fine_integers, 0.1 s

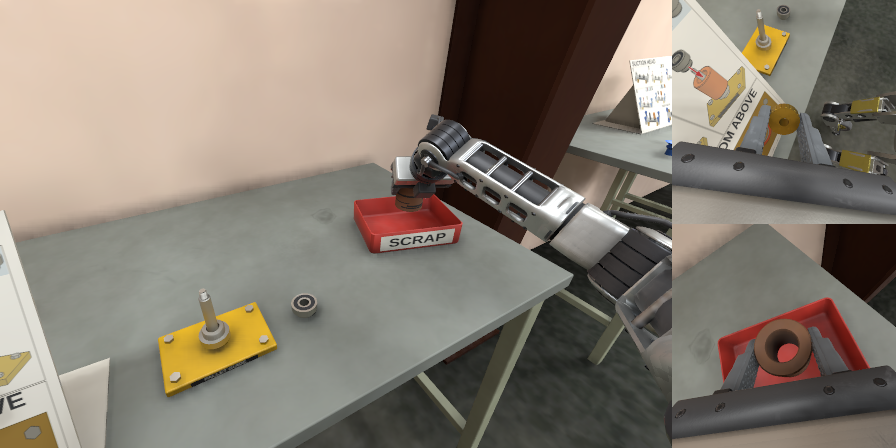R 579 -526 101, 62 -35 -70, -50 -87 0, 57. L 351 147 172, 21 -66 -72, -98 -17 -13, 33. Base. Camera 116 -48 414, 72 -45 -53, -53 -85 0
57936,-52597,10050,26331,-7000,11162,5673,35051,14725,17191,19517,-17337,9030,3292,0,0,0

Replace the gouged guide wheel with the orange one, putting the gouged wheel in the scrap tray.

57936,-52596,8050,26324,-6998,11167,4676,35039,14726,17216,19514,-17337,9036,21,-8,-1,-2
